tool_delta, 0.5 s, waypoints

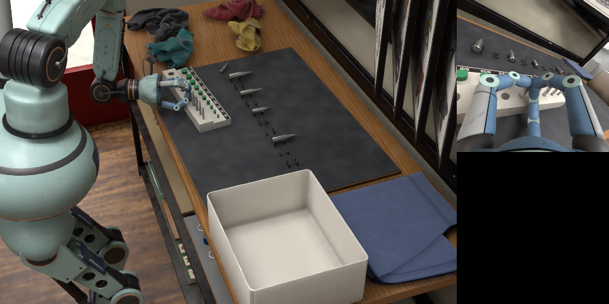R -144 1072 1645, 100 7 0, 0 6 -100, 1, tips 0 -12 133, 6 3 132, -4 4 133. Base. Camera 1151, -2 62 78, 100 3 0

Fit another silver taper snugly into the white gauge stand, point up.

R501500501500500500526t500489500i511507500m485507500 B500500500
